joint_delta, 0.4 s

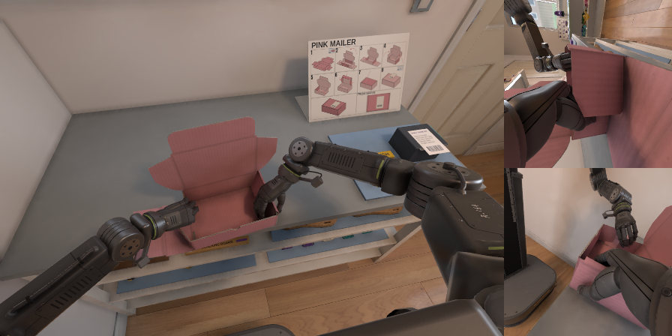R joints 56 40 -81 77 117 -71 -71, 426 -135 26, -34 5 -94, -14 99 10, 26, tips 14 29 105, 18 67 105, 3 67 105, -10 65 102, -24 67 92. L joints 19 46 -50 110 49 -26 -60, 474 98 40, 70 -10 -71, 3 99 -10, 0, tips 12 -34 104, 17 -44 106, 4 -44 105, -11 -44 103, -24 -38 91. Torso joints 757. Base. Head -11 50. Camera 121 -14 623, 63 -13 -77, -20 -98 0

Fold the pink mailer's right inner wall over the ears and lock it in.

R502474483450530482499486t500513496i500500500m500500500r500500500l501500500 L503498494492507501496500t507472485i499521489m500506497r500503499l502502499 T499
